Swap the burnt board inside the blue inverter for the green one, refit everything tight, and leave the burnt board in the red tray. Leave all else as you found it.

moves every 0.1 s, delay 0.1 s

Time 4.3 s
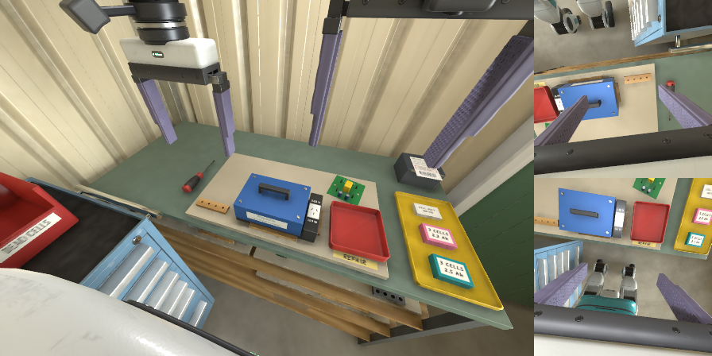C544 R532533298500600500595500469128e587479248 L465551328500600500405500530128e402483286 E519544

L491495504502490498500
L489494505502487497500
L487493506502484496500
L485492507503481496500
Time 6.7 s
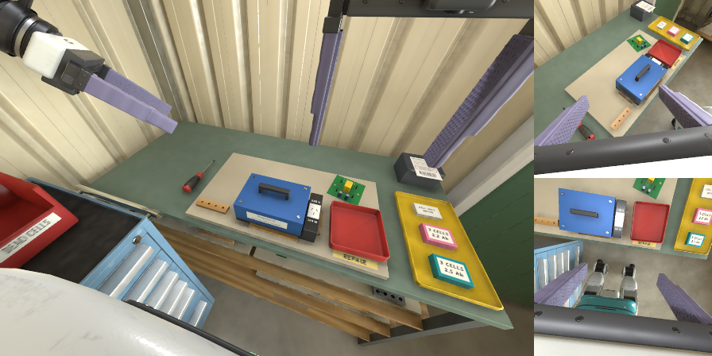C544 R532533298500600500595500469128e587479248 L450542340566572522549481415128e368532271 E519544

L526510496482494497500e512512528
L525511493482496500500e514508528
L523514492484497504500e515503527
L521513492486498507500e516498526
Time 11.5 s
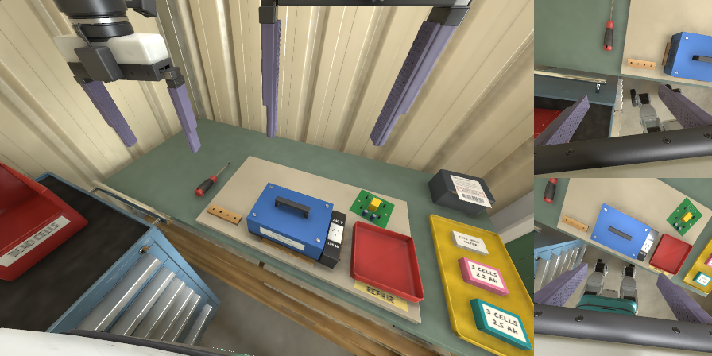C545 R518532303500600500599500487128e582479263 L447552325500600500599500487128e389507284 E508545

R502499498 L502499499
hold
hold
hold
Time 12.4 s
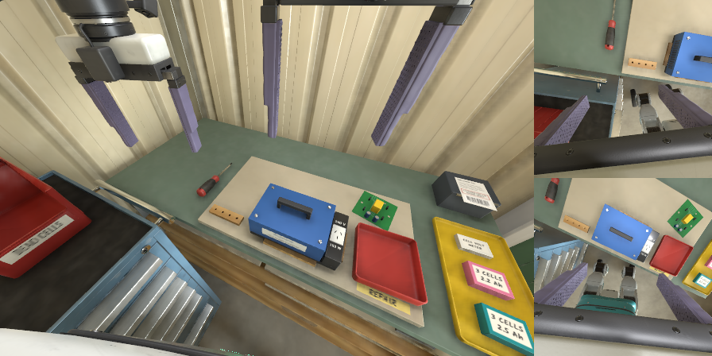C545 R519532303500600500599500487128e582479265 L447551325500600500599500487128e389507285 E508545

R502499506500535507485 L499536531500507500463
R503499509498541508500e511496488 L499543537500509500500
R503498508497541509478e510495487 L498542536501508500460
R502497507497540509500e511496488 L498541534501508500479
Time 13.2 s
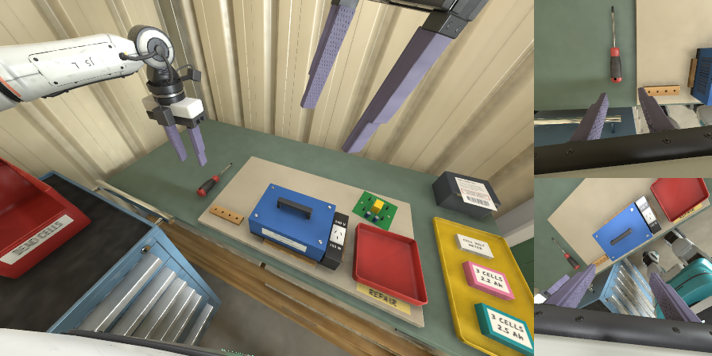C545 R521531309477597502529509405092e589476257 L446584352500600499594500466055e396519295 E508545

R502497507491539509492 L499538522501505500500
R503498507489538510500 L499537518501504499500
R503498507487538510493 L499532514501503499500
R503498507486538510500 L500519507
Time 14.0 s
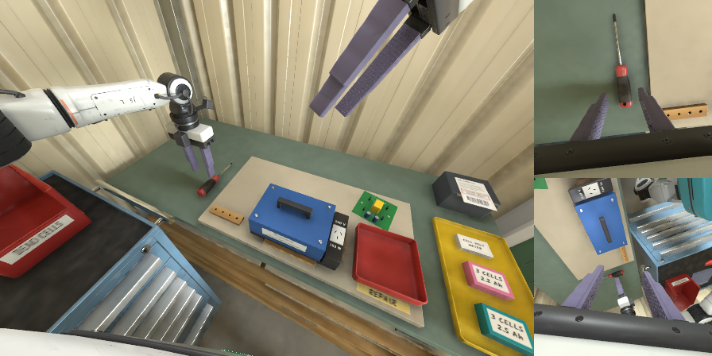C545 R523529316454588506427466441062e598478252 L445603361500600500591500459055e402529301 E508545

R503497508481535511493e511508500
R503497507479534511500e509506499
R502498507480531510500e510508500
R501498504488519506500e508507501
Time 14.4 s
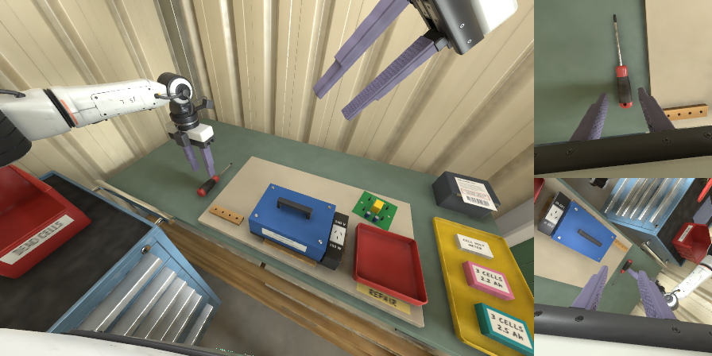C545 R525528320442581508419442504055e604482251 L445604362500600500591500459055e402529301 E508545

R501499501496507502500
R500500500
hold
R500500500500499500500 L500502500
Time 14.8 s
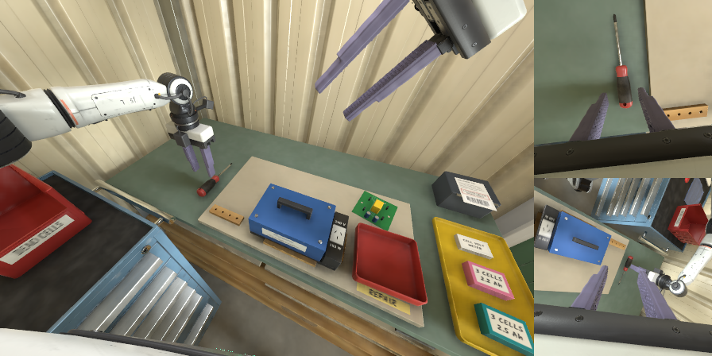C545 R525527320441580509421440511055e605483251 L445604362500600500591500459055e402529301 E508545

L501512500500501500500
L501523500
L501526500501502500500
L501524501
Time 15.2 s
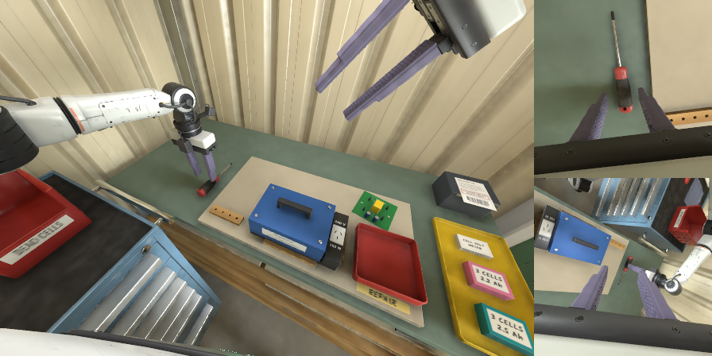C545 R525527320441580508421440511055e605483251 L446610362500600500591500458055e402532301 E508545

L500521500
L500517500
L500516500
L500515501
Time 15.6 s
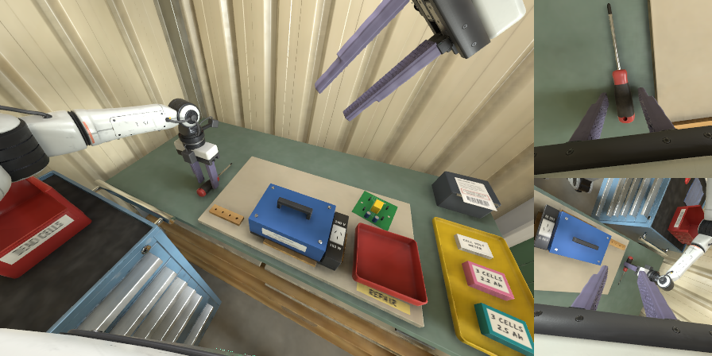C545 R525527320441580508421440511055e605483251 L446619362500600500590500457055e403536301 E508545

L500509500
L500502500500500500500
hold
L500500500500500500460
L500500500500500500460
L500500500500500500460
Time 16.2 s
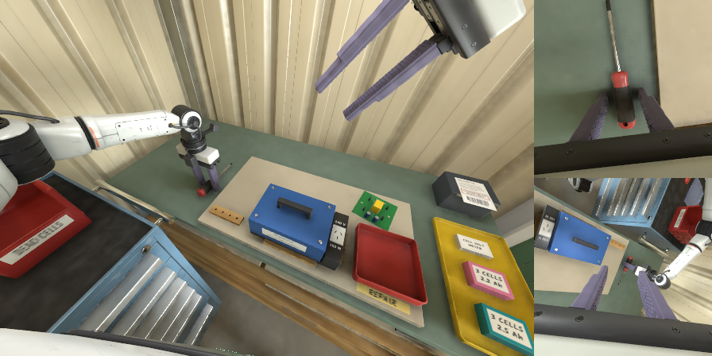C545 R525527320441580508421440511055e605483252 L446622362500600500590500457055e403538302 E508545

hold
L500500500500500500460
L500500500500500500467
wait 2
Re500500499 L500481500e499488499
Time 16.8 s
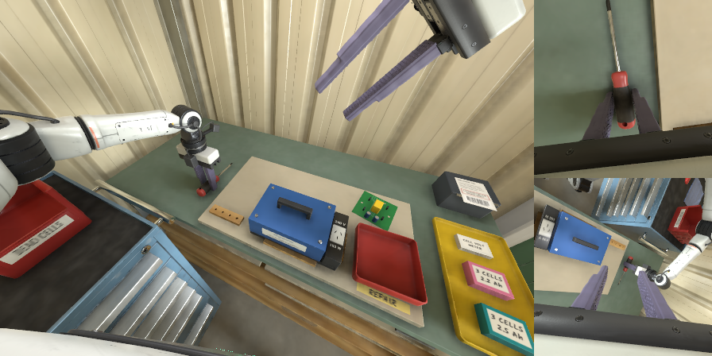C545 R525527320441580508421440511055e605483252 L446622362500600500590500457033e403538302 E508545

L501461500
L503454498500497499500
R500500500 L506458495499494497500
L511462492498488495500
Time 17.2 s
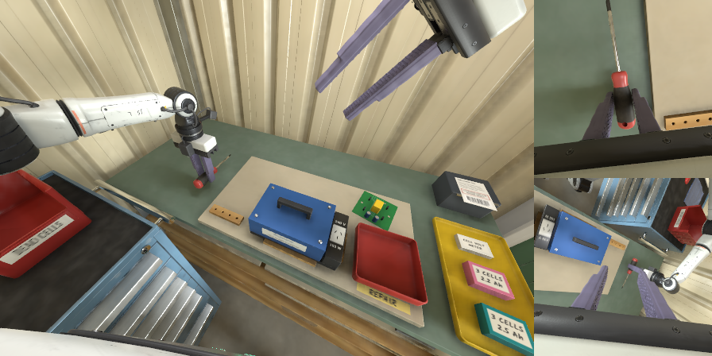C545 R525527320441580508421440511055e605483252 L447607361501600501591499459033e401529300 E508545

L516467488497483492500
L522472484496478490500
L526474480494474488500
L528475479492471487500
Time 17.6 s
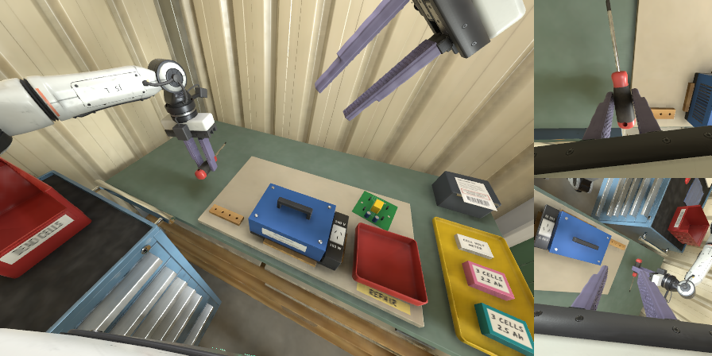C545 R525527320441580508421440511055e605483252 L453594356512599499598488482033e398526298 E508545

L529475479491470487500
L529476478489471487500e489494491
L529475478487472487500
L529475478486472488500
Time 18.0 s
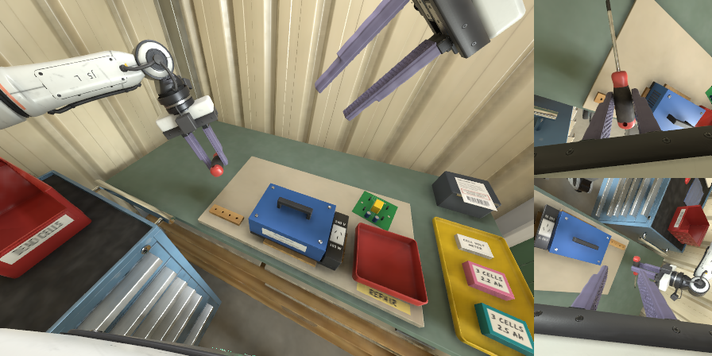C545 R525527320441580508421440511055e605483252 L466583347533594496591470529033e393524294 E508545

L529475478485472488500
L529474479483473487500
L529473479481474487500
L529474478480475488500
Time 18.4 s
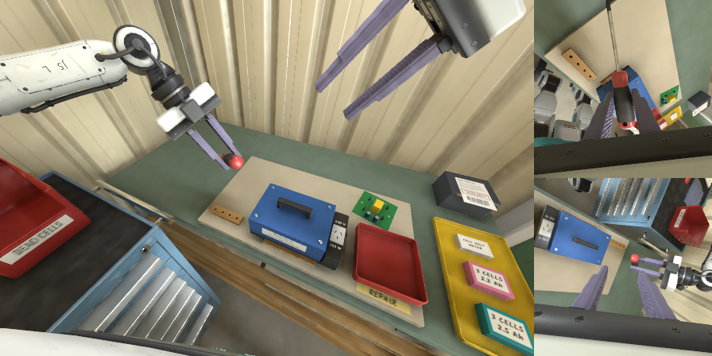C545 R525527320441580508421440511055e605483252 L479572337552585493563467570033e389523291 E508545

L528475478479477489500
L527476481480480490500
L527478483482483491500
L529481485485487493500
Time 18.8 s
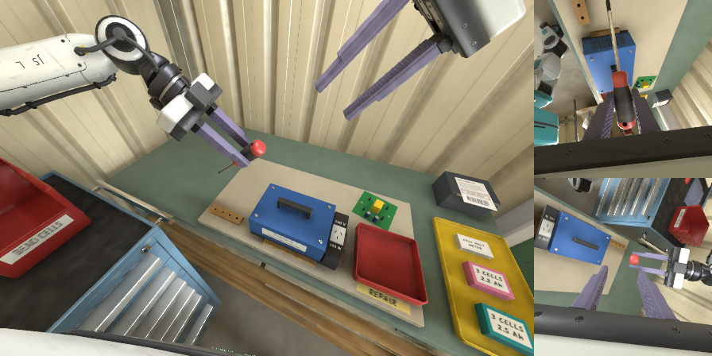C545 R525527320441580508421440511055e605483252 L492561328569572491529485595033e387523289 E508545

L530484488489491495500
L531488491494495497500e513490509
L529493494e517489511
L517497497
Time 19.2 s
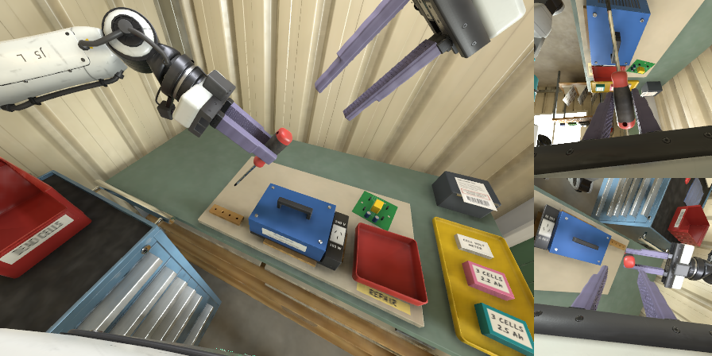C545 R525527320441580508421440511055e605483252 L505554322576565490514500599033e390520291 E508545

L505499500
hold
hold
R489515501
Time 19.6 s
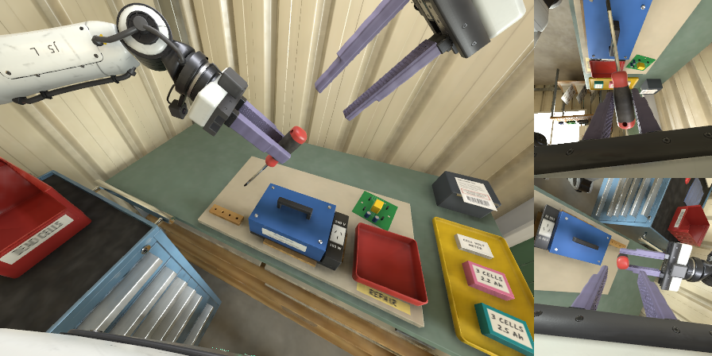C545 R525527320441580508421440511055e605483252 L510553322576564490514500599033e393518293 E508545

R478530502501501500500
R475534503
R477531503
R479529503
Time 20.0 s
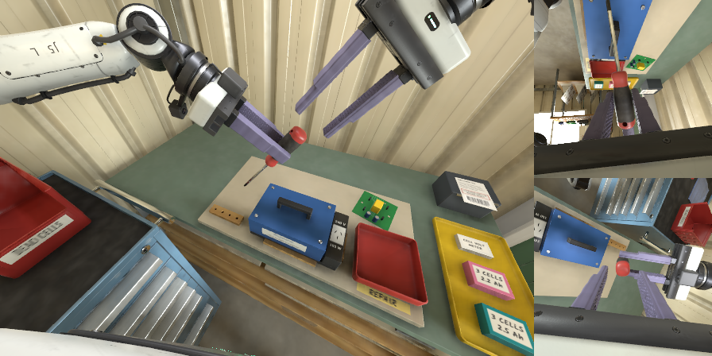C545 R517537321441580509420440511055e603484255 L509553322576565490514500599033e393518293 E508545

R480527503
R484522502
R488516501
R494508501
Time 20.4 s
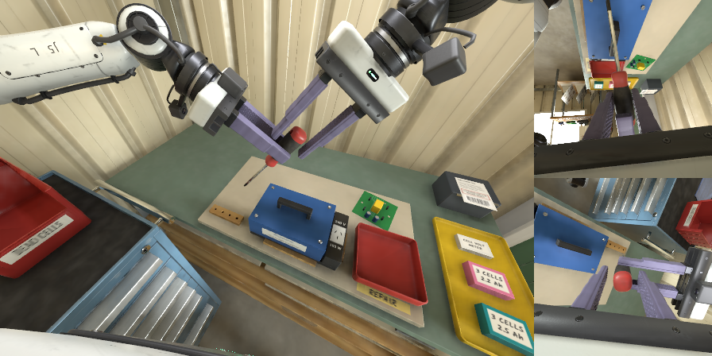C545 R509549322441580509420440511055e599486261 L509553322576565490514500599033e393518293 E508545

hold
hold
R500499500500500500460
R500499500500500500460
R500500500500500500460
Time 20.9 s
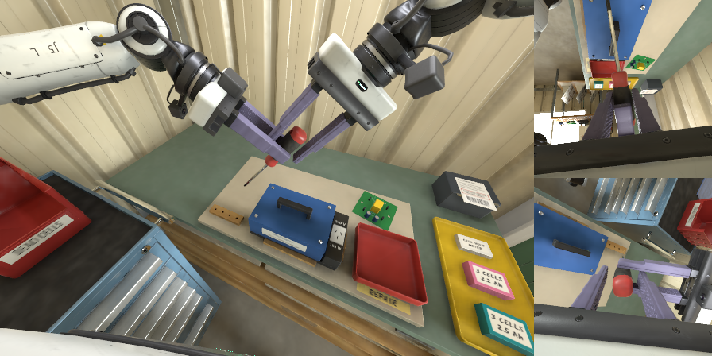C545 R507551322441580509421440511055e598486262 L509553322576565490514500599033e393518293 E508545

hold
R500500500500500500460
R500500500500500500471
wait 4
L500500500500500500521
hold
hold
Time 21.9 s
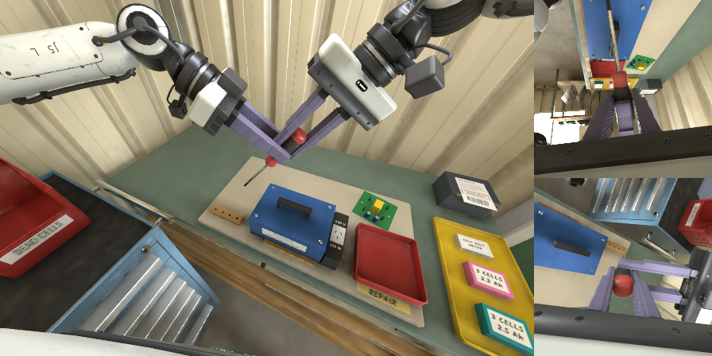C545 R507551322441580509420440511028e598486262 L509553322576565490514500599033e393518293 E508545

hold
hold
hold
L492494501
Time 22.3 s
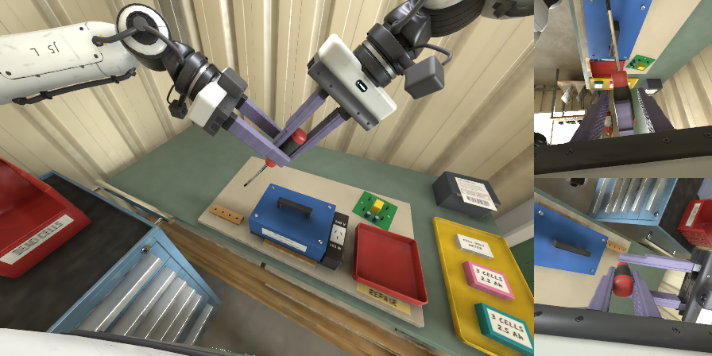C545 R507551322441580509420440511028e598486262 L509553322576565490514500599054e393518293 E508545

L479482503
L468475504501501500500
L465475504503503501500
R496498499494509496500 L467482503507507502500
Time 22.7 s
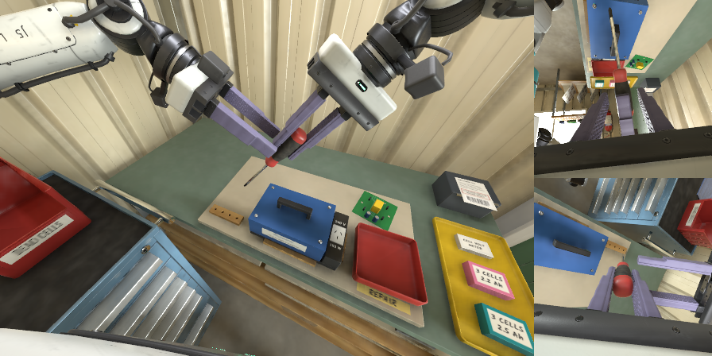C545 R507551322441580509420440511028e598486262 L501546323576565490514499599054e389518289 E508545

R490495496483524489500e457468495 L470490502513511504500
R484493494478535484500e441465496 L470498501517515505500
R482493494479540482500e441477500 L470504501519519506500
R483496495481541483500e445488505 L473508500521522506500
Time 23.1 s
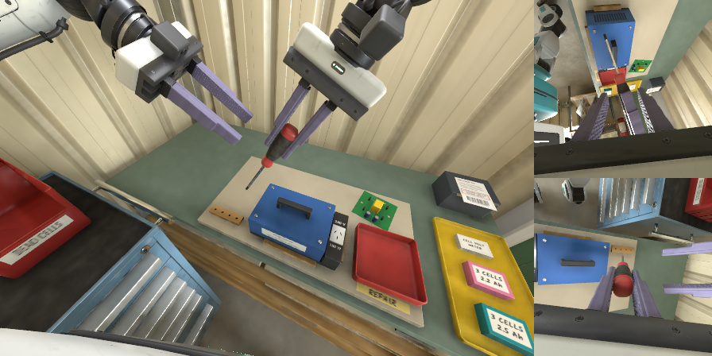C545 R503550321456589507422458547028e583476261 L487541324571570491530483594054e384517285 E508545

R484499495485540484500e446494505 L474510500522524507500
R484502495489538485500e451500505 L472510500522526508500
R485503495492536486500e459505507 L472511500522527508500
R490509494494540489500e464504503 L472511500521528508500
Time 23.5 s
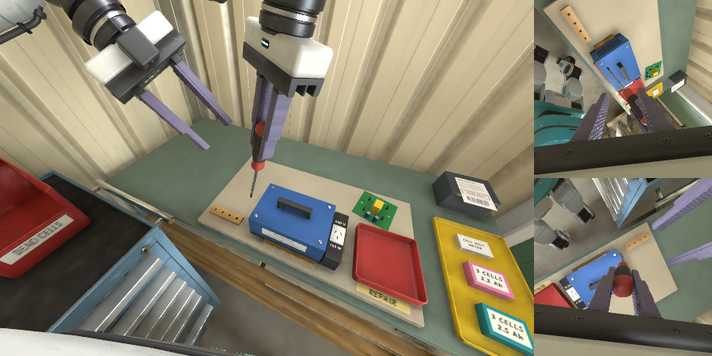C545 R496549318484599503460491591028e559473263 L475545324560580492563460567054e382518283 E508545

R494518492495549491500e465500493 L472511500519529508500
R497517492497542494500 L472510499518529508500
R499508496499520497500 L471509499517530509500
L472510500515531509500
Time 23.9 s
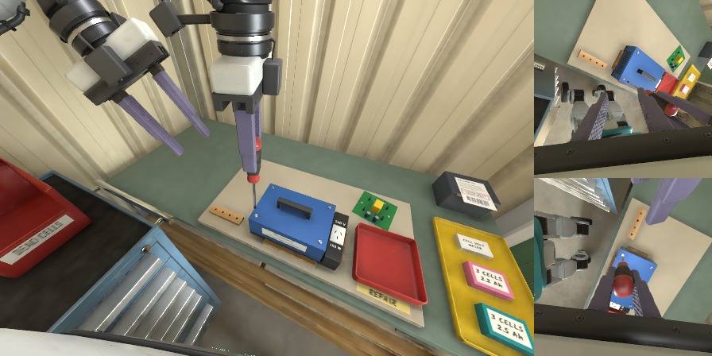C545 R492555315500600500522500598028e544474262 L462550324546588494587455520054e380520281 E508545

L473510501514531509500
L471510500513531509500
R499500500500500500500 L471509499512532509500e496501495
L471509499511533509500e496499494
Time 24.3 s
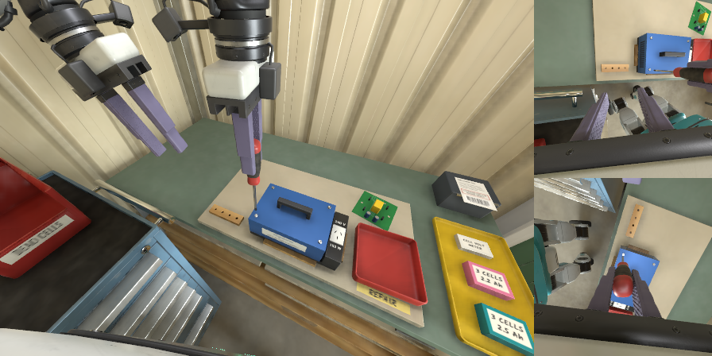C545 R493555315500600500526500597028e543474261 L449554324531595496590469468054e379521279 E508545

L471509500509533510500
L471510500508533510500
L472510500506533510500
L471509500505534510500
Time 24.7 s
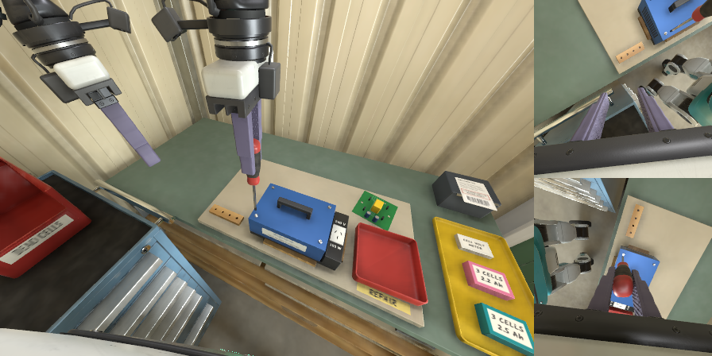C545 R492555315500600500526500597028e543474261 L436558323516599498565488424054e377522277 E508545

L471508500504534510500
L478506500502526508500
L490503500501512504500
hold
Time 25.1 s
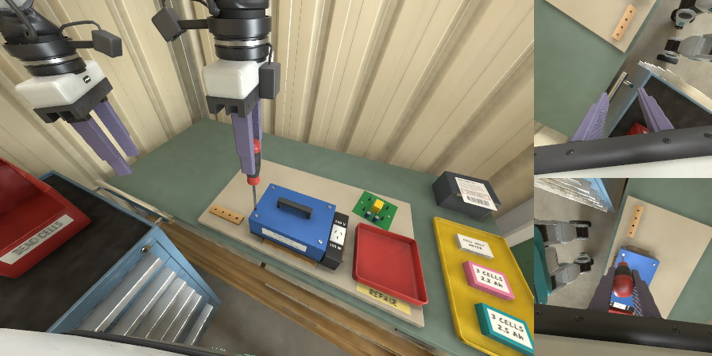C545 R492555315500600500526500597028e543474262 L425562324502600500524500403054e375524275 E508545

hold
R501505501
R502510501e505502506
R501512501e507504508
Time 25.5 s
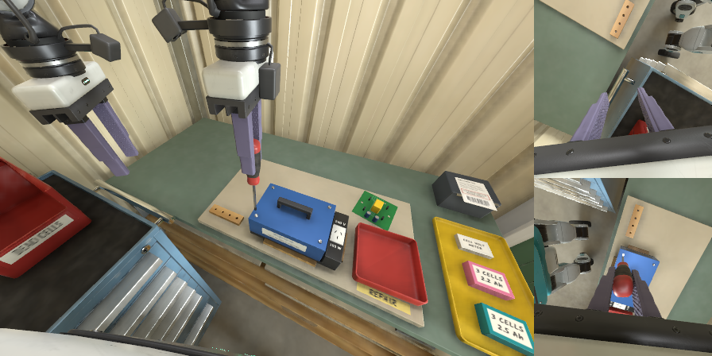C545 R493556315500600500526500597028e543474262 L424562324500600501521500402054e375524275 E508545

R500511501e505504506
R500510500
R500508499500496500500
R500505500500476500500
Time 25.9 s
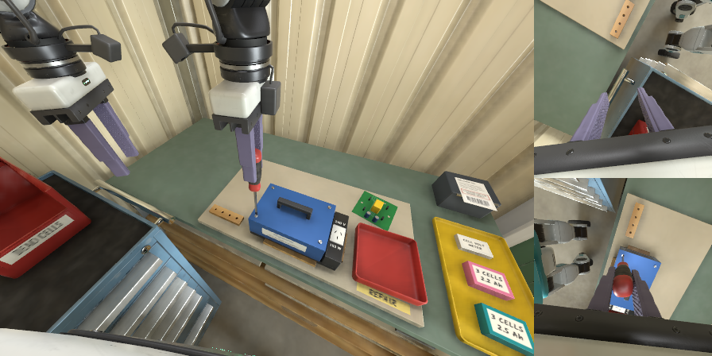C545 R493562315500600500525500597028e546476265 L424562323500600500521500402054e375524275 E508545

R500504500500454500500
R501504501499444500500
R501504501499442500500
R501504500500441500500
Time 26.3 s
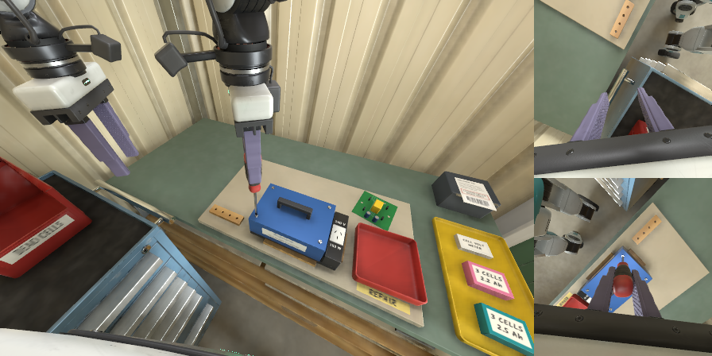C545 R493562315500600500469500595028e550479269 L424562324501600501521500402054e375524275 E508545

R501504500500441500500
R501504500500442500500
R500503500499442500500e509513512
R501503500499442500500 L500500500
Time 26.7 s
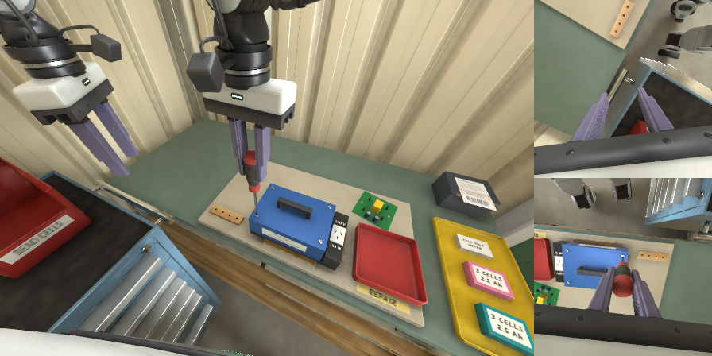C545 R493562315500600501407500536028e556484275 L424562324501600501521500402054e375524275 E508545

R501503500500442500500
R501503500500441500500
R501503500500441499500
R501503501500442499500
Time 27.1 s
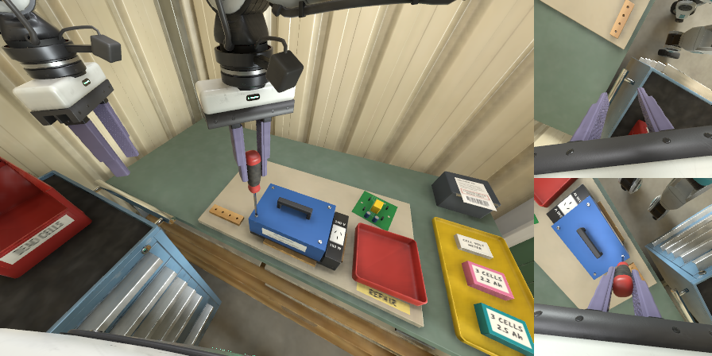C545 R492562315500600500420500440028e560492281 L424562323501600501521500402054e375524275 E508545

R501503501499442500500e503513508
R501503501500442500500
R501503500500442500500e502509505
R501503500500442499500
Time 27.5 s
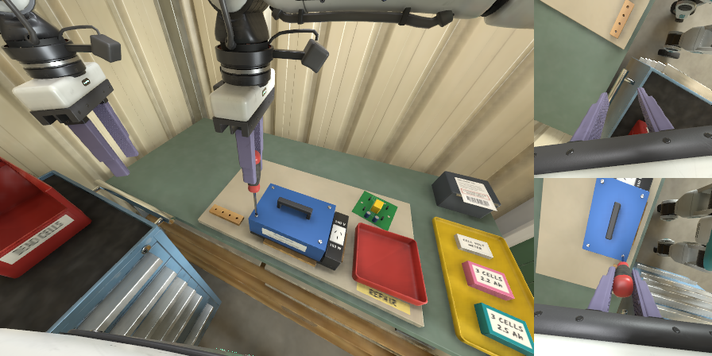C545 R492562315499600500484500401028e561496284 L424562323500600501522500402054e375524275 E508545

R501503501500441499500
R501503501500441500500
R502503501500442500500e502509505
R501503501500442500500
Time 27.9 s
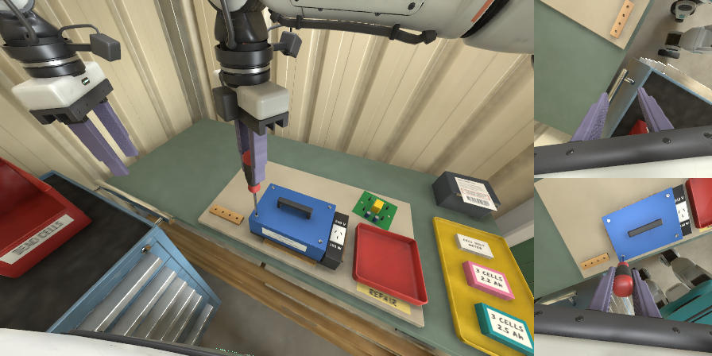C545 R493562315500600500567500425028e562501286 L424562323501600501522500402054e375524275 E508545

R501503501500442499500
R501503501500442499500
R501503501500442500500
R501503501500442500500
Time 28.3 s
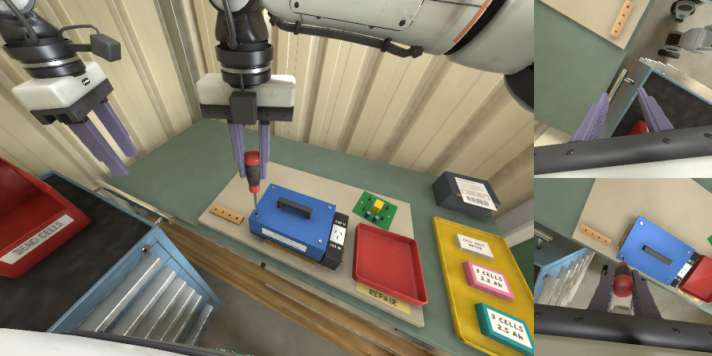C545 R493562315500600500600500504028e562505288 L424562323501600501521500402054e375524275 E508545

R501503501500446500500
R501503501500466499500
R500503500500488499500
hold
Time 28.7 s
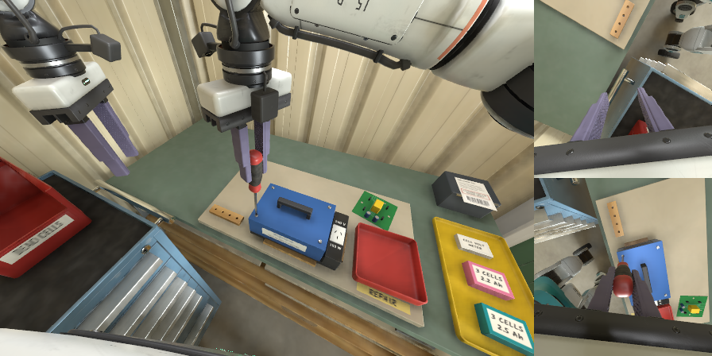C545 R493562315500600500572501569028e562509290 L424562323500600501521500402054e375524275 E508545

R501503500
R501502500
R501498500500504500500
R501494500500511500500
